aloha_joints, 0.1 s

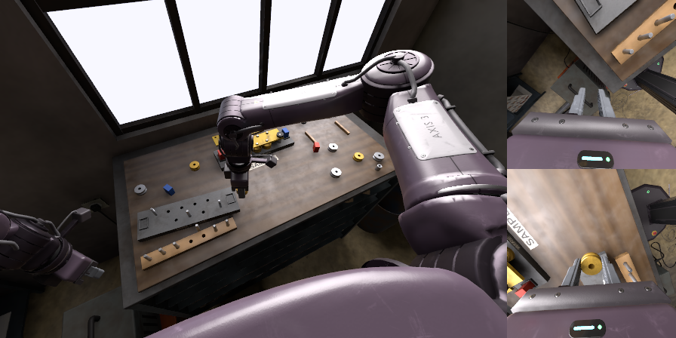R joints 96 27 -111 96 -71 3 87, 475 -103 104, 0 -1 -100, -95 31 0, 38. L joints 111 74 -128 123 -72 -5 -85, 363 319 107, 0 0 -100, -66 -75 0, 23. Torso joints 839. Base. Camera 127 -23 663, 58 -20 -79, -32 -95 0
[1.940, 1.292, -2.240, 2.145, -1.250, -0.087, -1.491, 0.21, 1.674, 0.466, -1.941, 1.674, -1.245, 0.054, 1.515, 0.35, 0.839, 0.000, 0.000, 0.000]

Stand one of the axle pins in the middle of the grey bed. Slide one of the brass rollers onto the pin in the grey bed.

[1.973, 1.286, -2.272, 2.148, -1.244, -0.079, -1.484, 0.21, 1.690, 0.315, -1.952, 1.610, -1.220, 0.094, 1.469, 0.01, 0.837, 0.000, 0.000, 0.000]
